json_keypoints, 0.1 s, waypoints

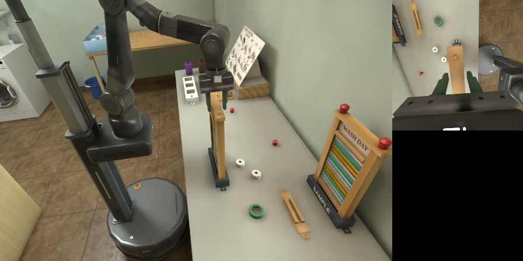R 473 -268 367, 0 0 -100, -100 1 0, 44. Base. Camera 358 -955 814, 4 78 -62, 99 -12 -9
{"arm": {"points": [473.8, -268.1, 486.8, 505.4, -267.9, 366.7, 441.5, -267.3, 366.9]}, "base": [0.0, 0.0, 0.000]}

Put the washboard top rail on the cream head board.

{"arm": {"points": [473.8, -270.0, 493.1, 505.5, -268.0, 373.1, 441.7, -267.4, 373.2]}, "base": [0.1, 0.5, 0.000]}
